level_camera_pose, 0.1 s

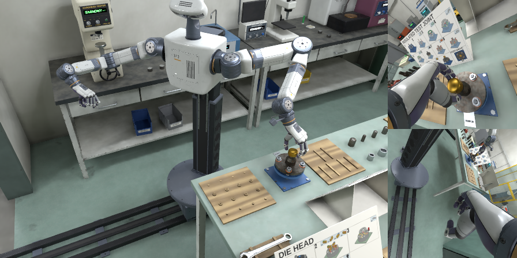R -569 913 1364, -5 97 -25, 98 0 -18, 22, tips 16 21 107, 17 72 108, 7 44 74, -10 40 66, -22 39 60. L 452 944 1046, -1 100 0, -73 -1 68, 49, tips 15 -15 124, 24 -78 125, 6 -79 125, -10 -40 66, -21 -39 59. Base. Camera 1906, 0 61 79, 100 1 0
R358728591495597475598500482022t500500500i500500500m500500500r500500500l500500500 L613736512499600500427499568049t500500500i500500500m500500500r500500500l500500500 B500500500

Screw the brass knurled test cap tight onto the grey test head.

Rt500500501i500501500 L613736511500600500415500552039t500495500i500505500m500505500
